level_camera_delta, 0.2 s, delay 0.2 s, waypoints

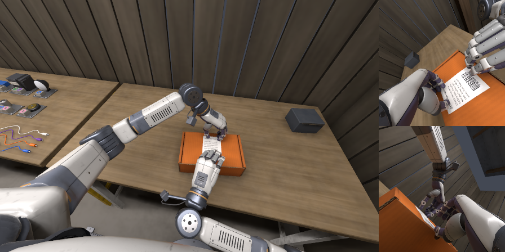R 83 486 283, 48 46 74, 6 -87 50, 22, tips 13 24 124, 21 61 125, 4 61 125, -13 62 122, -28 64 109. L 103 498 391, 0 100 0, -99 -1 15, 29, tips 15 -25 124, 21 -71 126, 4 -68 125, -13 -69 122, -28 -71 109. Base. Camera 591, 0 74 67, 100 0 0

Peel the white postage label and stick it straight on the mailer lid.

R500501502500500500501t502500501i500500500m500499500r500500500l500500500 L497510502500500502502t500500500i499503499m500497500r500499500l500500499 B500501500
